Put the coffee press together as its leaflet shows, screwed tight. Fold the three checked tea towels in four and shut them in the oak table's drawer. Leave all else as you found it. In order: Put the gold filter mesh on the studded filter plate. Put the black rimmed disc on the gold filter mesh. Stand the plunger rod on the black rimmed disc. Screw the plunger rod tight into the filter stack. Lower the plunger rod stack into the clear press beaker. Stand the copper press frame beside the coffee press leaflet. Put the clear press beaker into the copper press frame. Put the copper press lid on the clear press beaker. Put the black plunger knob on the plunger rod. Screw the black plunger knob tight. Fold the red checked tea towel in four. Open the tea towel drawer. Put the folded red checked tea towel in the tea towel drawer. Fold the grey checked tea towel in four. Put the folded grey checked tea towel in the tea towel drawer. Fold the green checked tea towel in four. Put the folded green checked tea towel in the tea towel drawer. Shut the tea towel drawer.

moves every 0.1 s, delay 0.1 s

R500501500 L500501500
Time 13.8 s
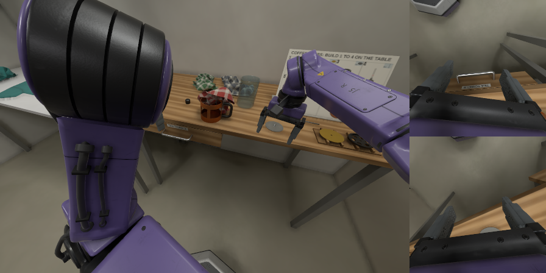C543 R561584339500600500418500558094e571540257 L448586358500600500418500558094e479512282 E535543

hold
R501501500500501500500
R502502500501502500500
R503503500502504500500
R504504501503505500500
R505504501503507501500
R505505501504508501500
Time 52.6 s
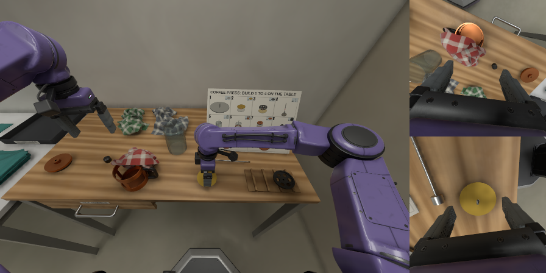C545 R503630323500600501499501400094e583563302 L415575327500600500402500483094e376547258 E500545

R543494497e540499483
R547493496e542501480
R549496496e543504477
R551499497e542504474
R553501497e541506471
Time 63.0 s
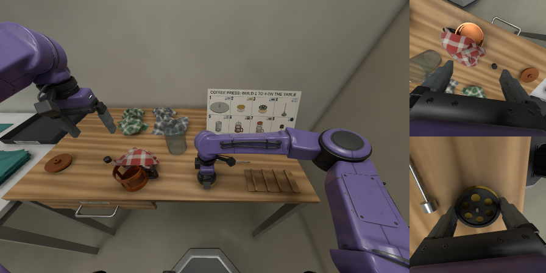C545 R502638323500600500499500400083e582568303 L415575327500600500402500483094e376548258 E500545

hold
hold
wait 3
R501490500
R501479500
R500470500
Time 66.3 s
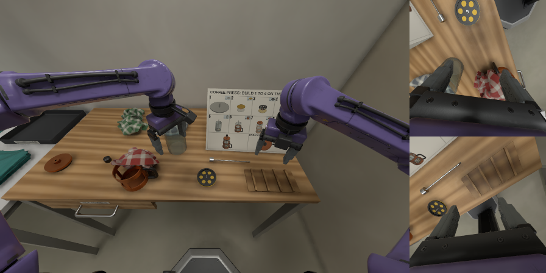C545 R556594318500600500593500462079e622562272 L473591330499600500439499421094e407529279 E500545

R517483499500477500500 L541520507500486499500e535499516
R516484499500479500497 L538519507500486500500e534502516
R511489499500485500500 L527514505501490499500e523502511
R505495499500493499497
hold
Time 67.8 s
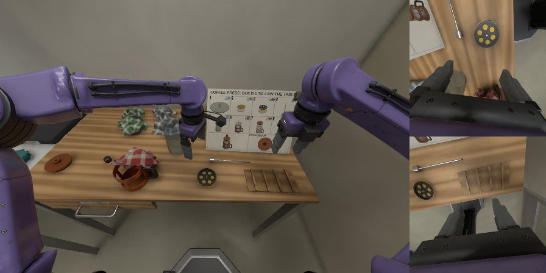C545 R564586318500600500600500498058e624562268 L492600333500600500459500409094e424529287 E500545

R513489499500479500497 L532529513500486500500e539506510
R512488499499479500500 L532528513500486500500e543506507
R511488498499479500497e502495493 L531528513500486500500e547505503
R511488498500478500500e502493492 L532528513501486499500e549506500
R512488498500478500497e502491490 L532528513501486499500e546511501
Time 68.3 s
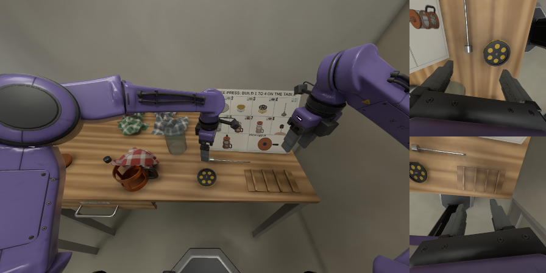C545 R568580317500600500596500529049e624561266 L505612339499600499478499403094e442531291 E500545

R512488498500479500500e502492491 L532528513501487499500
R511489499499481500497e501492493 L529526512501488500500
R507493499500487500500 L520519509501491500500
R503497500500493500497
hold
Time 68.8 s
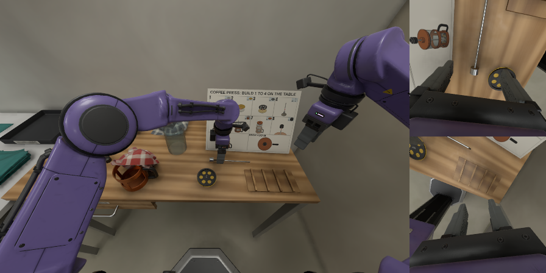C545 R573575316500600500583500556043e625558262 L517623344499600499496499400094e458539292 E500545

R499500499500500500497
hold
R500501500500500500496
L500501500500500500460
R500501500500500500500 L500505500500500500460
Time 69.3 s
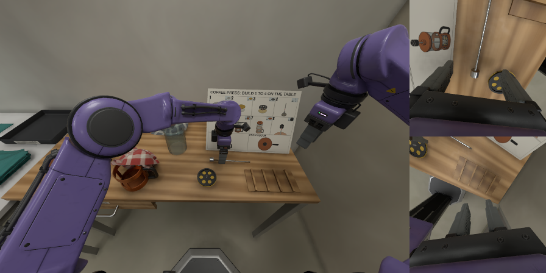C545 R573575316500600500582500557033e625558262 L518623344499600500498500400094e459539292 E500545

L500512500500500501460
L500519499500500502466
L500523500500500503500
L500523500500499503500
L500523500
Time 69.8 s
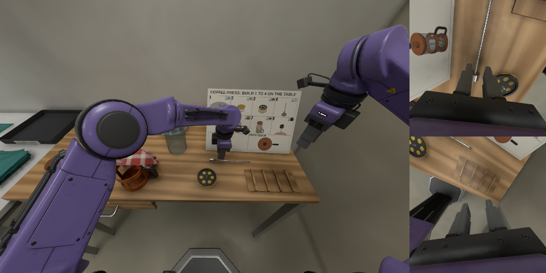C545 R573575316500600500582500557033e625558262 L518628344497600500498500400024e461541293 E500545

L500520500500500502500
L499517500
L500513500
L500512500
R500501500 L500509500
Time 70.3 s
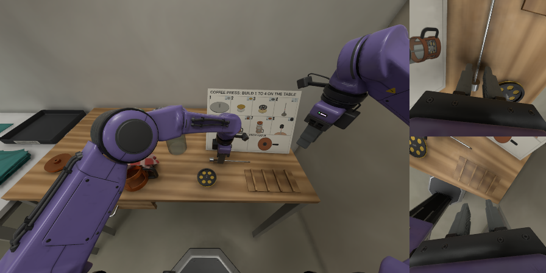C545 R573575316500600500582500557033e625558262 L518636344495600500498499400024e464545294 E500545

hold
hold
L500501500500500500476
hold
hold
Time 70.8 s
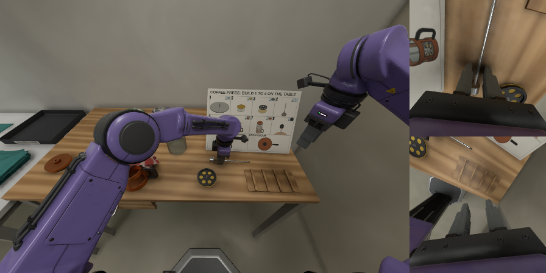C545 R573575316500600500582500557033e625558262 L518638344495600500498500400019e464546295 E500545

hold
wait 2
L501491499500499496500
L501482499500499493500e482487500
L502473500501499490500
L502472499500499489500
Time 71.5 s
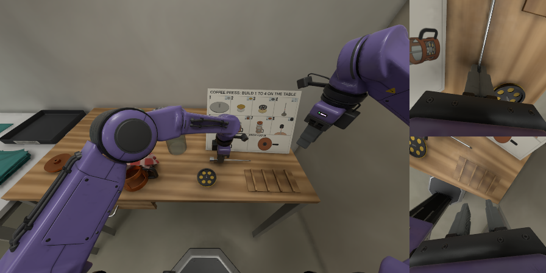C545 R573575316500600500582500557033e625558262 L518636344498600500499500400004e462544294 E500545

L502471500500499489500
L502473499500499489500
L500479496501497487500
L496485492502495485500e473479490
L493490489502493484500
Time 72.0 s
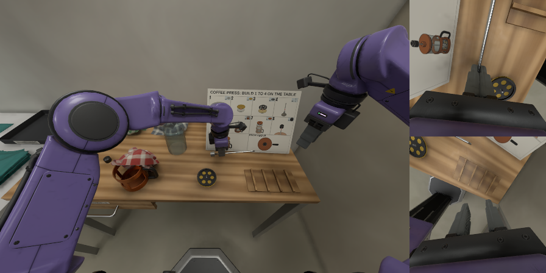C545 R573575316500600500582500557033e625558262 L519624344515599501501501400004e452537293 E500545

L492492488503493483500
L492492488503493483500
L492492488503493483500
L492492488503492483500
L492492488503493483500
